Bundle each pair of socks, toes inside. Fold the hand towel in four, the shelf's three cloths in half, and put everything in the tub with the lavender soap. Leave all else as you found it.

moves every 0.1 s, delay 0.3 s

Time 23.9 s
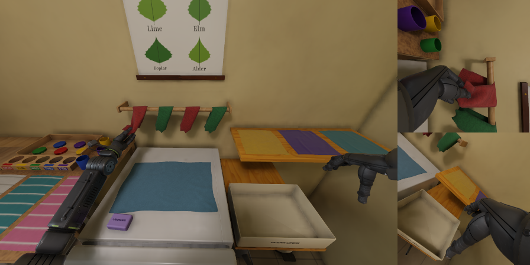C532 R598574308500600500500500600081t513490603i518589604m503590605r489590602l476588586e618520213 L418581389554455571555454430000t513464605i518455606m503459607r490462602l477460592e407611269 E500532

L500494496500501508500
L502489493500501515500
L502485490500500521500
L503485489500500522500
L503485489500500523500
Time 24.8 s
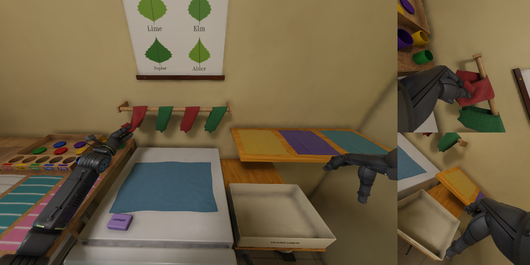C532 R598574308500600500500500600081t513490603i518589604m503590605r489590602l476588586e618520213 L420576385565472571565472430000t513464605i518455606m503459607r490462602l477460592e400606267 E500532

L503484488500500523500
L504485488500501523500
L504484488500501523500
L504483488500501522500
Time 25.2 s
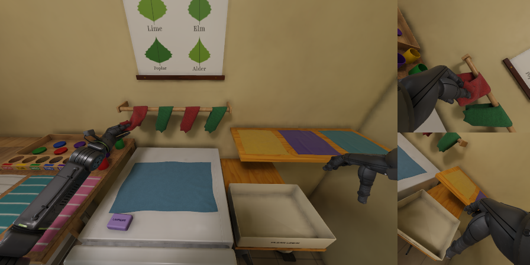C532 R598574308500600500500500600081t513490603i518589604m503590605r489590602l476588586e618520213 L421571382570490571570491429000t513464605i518455606m503459607r490462602l477460592e394600265 E500532

L504483487500501522500
L503483487499502523500
L504484487499502523500
L503484487499502523500
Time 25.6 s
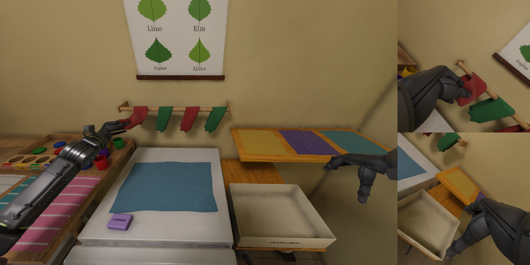C532 R598574308500600500500500600081t513490603i518589604m503590605r489590602l476588586e618520213 L423567378570509570570509429000t513463605i518455606m503459606r490462602l477460592e388593264 E500532

L503484487500501522500
L504484487500501523500e489473495
L504484486499502523500e491475496
L505485486499502523500e492477496
